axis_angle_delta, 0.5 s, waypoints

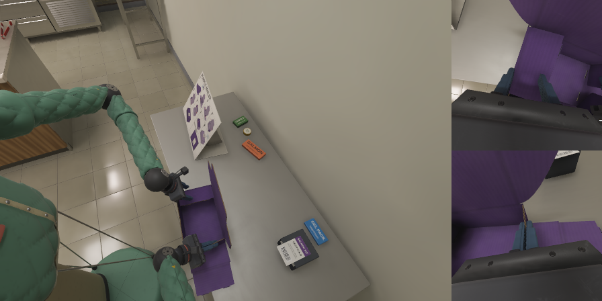R 590 -123 862, 88 1 -48, 1 -100 0, 2. L 561 113 914, 46 -1 -89, -3 -100 0, 50. Base. Camera 528 -328 1814, 25 53 -81, 91 -41 2

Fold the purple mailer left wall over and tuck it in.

right position: 0.0 -0.1 0.0; rotation: 0.08 -0.86 -0.50 0.2; gripper: 0.0
left position: 0.7 0.7 -2.1; rotation: 0.06 -0.14 -0.99 5.9; gripper: 5.0
base: 0.0 0.0 0.0
